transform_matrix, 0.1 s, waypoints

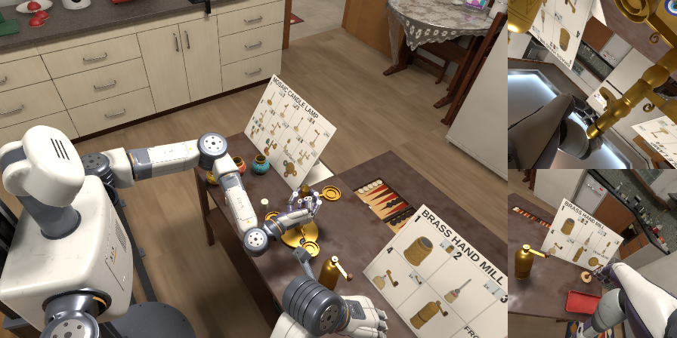R 600 -291 311, 0 0 -100, 100 0 0, 96, tips 15 -12 123, 21 106 124, 4 106 125, -13 107 122, -28 104 102. L 658 125 232, 46 86 23, -89 46 2, 22, tips 15 -28 124, 24 -64 125, 6 -65 125, -10 -43 56, -22 -42 51. Base. Camera 360 -503 1044, 15 68 -72, 98 -21 0
right matrix: 0.000 1.000 0.000 0.600 1.000 0.000 0.000 -0.291 0.000 0.000 -1.000 0.311; gripper: 0.096; thumb: 0.015 -0.012 0.123; index: 0.021 0.106 0.124; middle: 0.004 0.106 0.125; ring: -0.013 0.107 0.122; little: -0.028 0.104 0.102
left matrix: 0.086 -0.885 0.457 0.658 0.214 0.464 0.860 0.125 -0.973 0.024 0.229 0.232; gripper: 0.022; thumb: 0.015 -0.028 0.124; index: 0.024 -0.064 0.125; middle: 0.006 -0.065 0.125; ring: -0.010 -0.043 0.056; little: -0.022 -0.042 0.051
base: 0.000 0.000 0.000

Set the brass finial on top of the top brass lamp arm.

left matrix: 0.093 -0.886 0.455 0.657 0.211 0.464 0.860 0.126 -0.973 0.016 0.230 0.231; gripper: 0.029; thumb: 0.015 -0.023 0.124; index: 0.024 -0.069 0.125; middle: 0.006 -0.070 0.125; ring: -0.010 -0.041 0.057; little: -0.021 -0.041 0.051
